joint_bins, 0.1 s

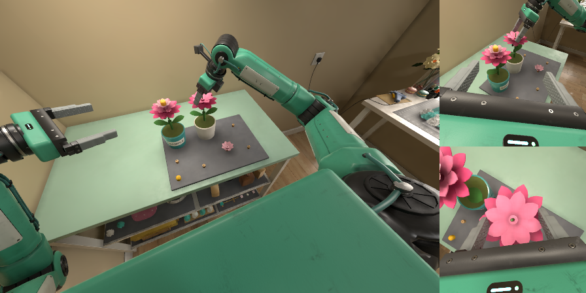R joints 67 41 -50 105 -110 89 15, 652 -182 1043, 38 29 -88, 61 -79 -1, 83. L joints 32 26 -1 134 -103 82 -14, 499 139 1149, 45 -84 -29, -89 -43 -14, 110. Torso joints 616. Camera 124 -30 1400, 56 -25 -79, -40 -92 0

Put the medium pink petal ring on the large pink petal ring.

128 128 128 128 128 128 128 179 128 128 128 128 128 128 128 255 128
